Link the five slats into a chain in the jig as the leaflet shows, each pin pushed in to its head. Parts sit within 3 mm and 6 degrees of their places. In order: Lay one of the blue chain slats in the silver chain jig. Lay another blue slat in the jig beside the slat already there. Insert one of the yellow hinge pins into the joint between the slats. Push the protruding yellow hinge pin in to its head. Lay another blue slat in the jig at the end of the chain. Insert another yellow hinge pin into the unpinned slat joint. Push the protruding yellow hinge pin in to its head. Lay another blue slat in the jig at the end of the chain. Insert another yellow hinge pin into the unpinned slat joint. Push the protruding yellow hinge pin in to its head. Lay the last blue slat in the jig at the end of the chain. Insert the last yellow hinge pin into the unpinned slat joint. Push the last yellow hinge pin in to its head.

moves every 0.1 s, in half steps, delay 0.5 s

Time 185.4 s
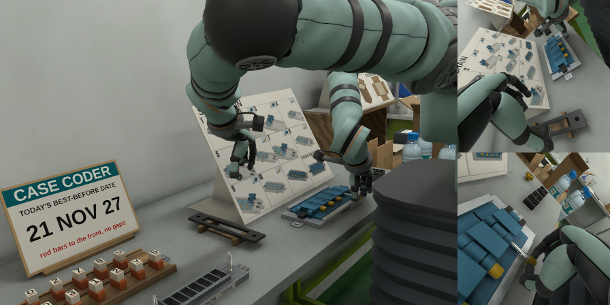C515 R575597485498600502568500573003t515526590i516546591m506538553e576507517 L503563439500600501463501407033t513492592i513429592m505463562e505496351

R492498508
R494496508
R498496504
hold
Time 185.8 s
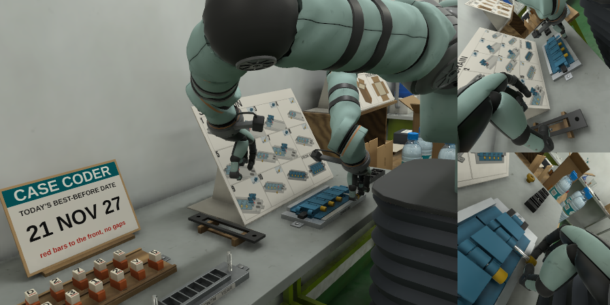C515 R574597486498600502568500573003t515526590i516546591m506538553e576506518 L503563439500600501463501407033t513492592i513429592m505463562e505496351

hold
R500498500t501505498i500496499
Rt500502499i500499499
R500498500t500499500i500501500
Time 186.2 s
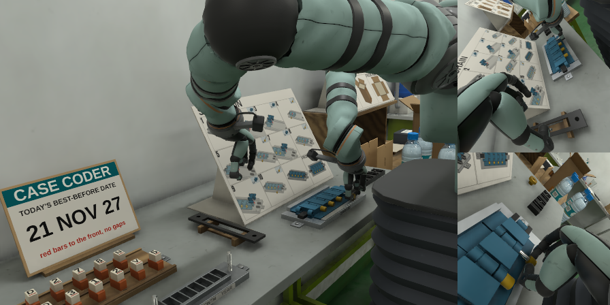C515 R572597488498600502568500573003t515526590i516546592m506538553e576505518 L503563439500600501463501407033t513492592i513429592m505463562e505496351

Rt500498500
Rt500497500i500501500
R506498498t500497500i500502500
R510498494t499495500i499507499m500500501
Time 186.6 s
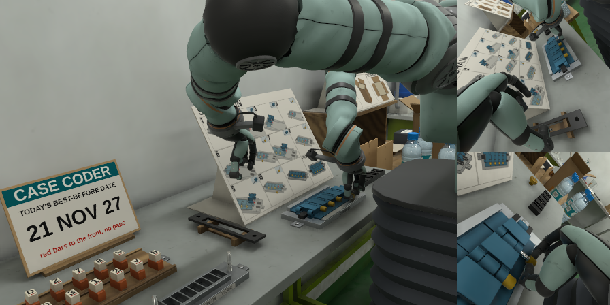C515 R571597488498600502568500573003t515526590i515546592m506538553e576505518 L503563439500600501463501407033t513492592i513429592m505463562e505496351

R512496492t500497500i499508499m500499505e500508500
R516496490t499500500m500500505
R520496492t500502500m500500505
R520498504m499500505
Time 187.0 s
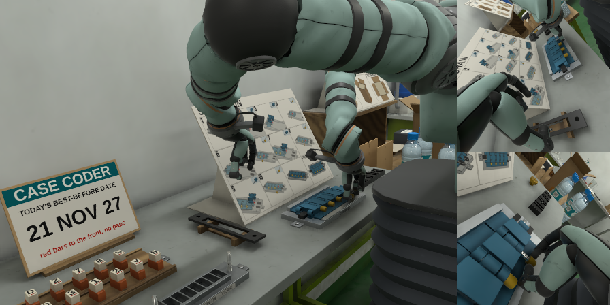C515 R571597488498600502568500573006t515524590i515548592m506538553e576505518 L503563439500600501463501407033t513492592i513429592m505463562e505496351

R520498514
R514498516
R504498514
R496498512m500500501
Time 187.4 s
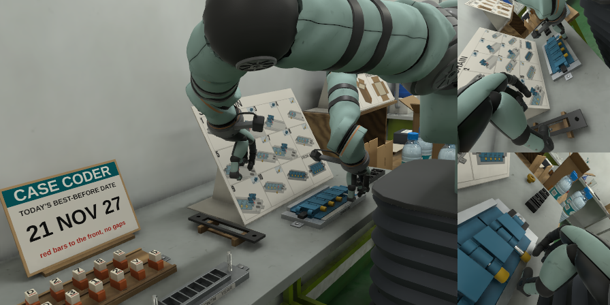C515 R574597486498600502568500573013t514521590i515555591m506537557e576506518 L503563439500600501463501407033t513492592i513429592m505463562e505496350

R492498510
R490498510
R490496510
R490496510
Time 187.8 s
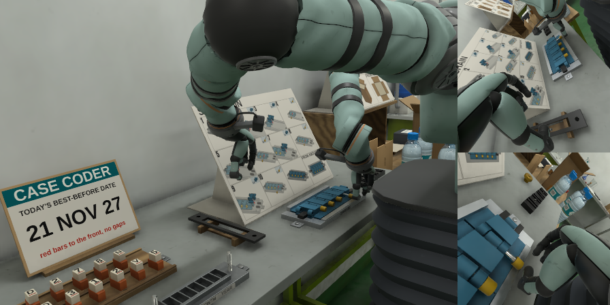C515 R577597489498600502568500573011t514522590i514556591m505537561e578506520 L503563439500600501463501407033t513492592i513429592m505463562e505496350

R492498510t500501500
R496498506
Rt501501500
hold
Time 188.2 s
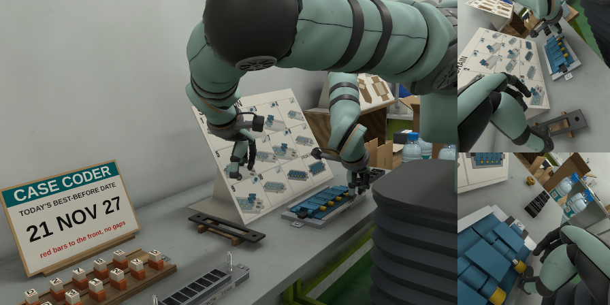C515 R574597491498600502568500573011t514522590i514556591m505537562e578505521 L503563439500600501463501407033t513492592i513429592m505463562e505496350

Rt503500500
hold
hold
R504482498t503497500i500503500
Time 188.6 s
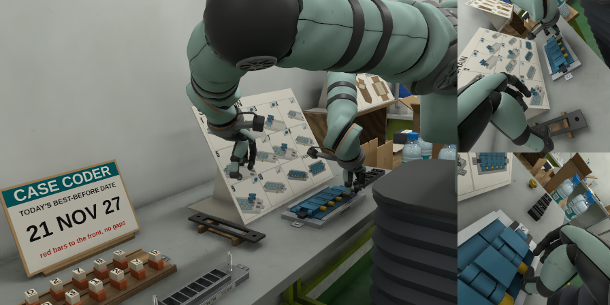C515 R573597492498600502568500573011t513523590i514556591m505537562e578505521 L503563439500600501463501407033t513492592i513429592m505463562e505496350

R506464498t503490501i499508500
R510442504t501483500i498513500
R514426510t499487501i499512501
R526420520t497493501
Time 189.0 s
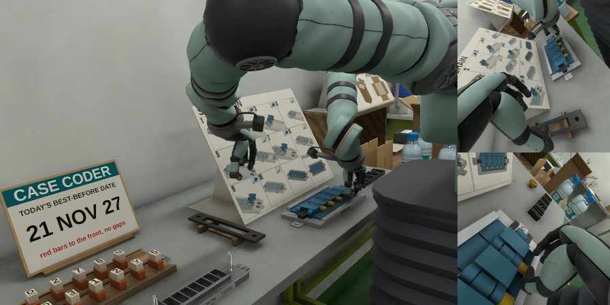C515 R573597492498600502568500573011t513523590i514556591m505537562e578505521 L503563439500600501463501407033t513492592i513429592m505463562e505496351

R540422525i500503501
R548428529e543446539
R548434529
R538448523
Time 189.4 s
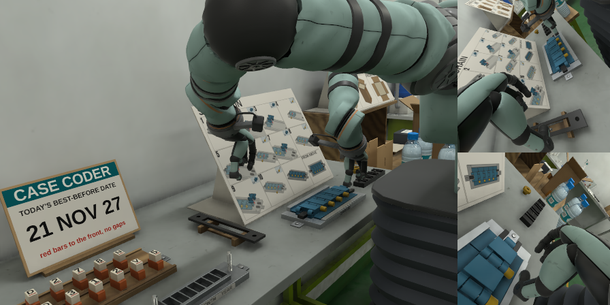C515 R574588493497600502568500573027t515512591i513566591m505537562e579498523 L503563439500600501463501407033t513492592i513429592m505463562e505496351

R528462516
R516478508
hold
hold
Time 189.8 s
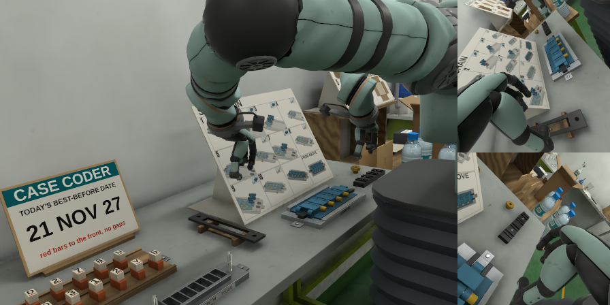C515 R582571498497600502568501573033t513508592i513571592m505537562e587484531 L503563439500600501463501407033t513492592i513429592m505463562e505496350

hold
hold
hold
hold
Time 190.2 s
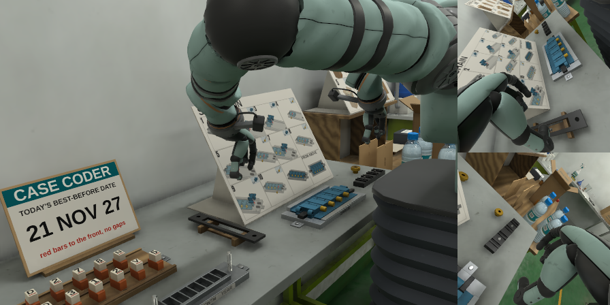C515 R587565501497600502568501573033t513508592i513571592m505537562e593477535 L503563439500600501463501407033t513492592i513429592m505463562e505496350

hold
hold
hold
hold
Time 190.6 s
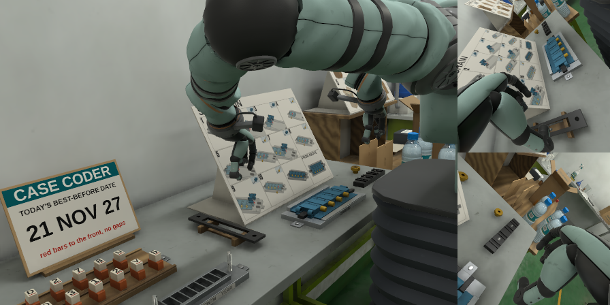C515 R587565501498600502568500573033t513508592i513571592m505537562e593477535 L503563439500600501463501407033t513492592i513429592m505463562e505496350

hold
hold
hold
hold
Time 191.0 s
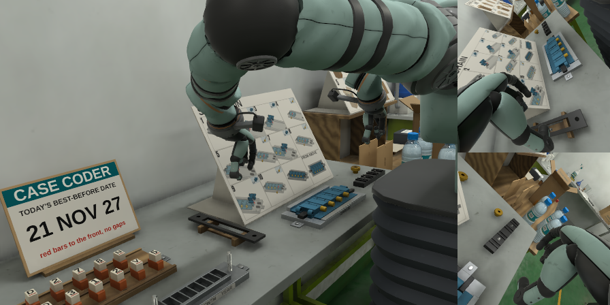C515 R587565501498600502568500573033t513508592i513571592m505537562e593477535 L503563439500600501463501407033t513492592i513429592m505463562e505496350

done
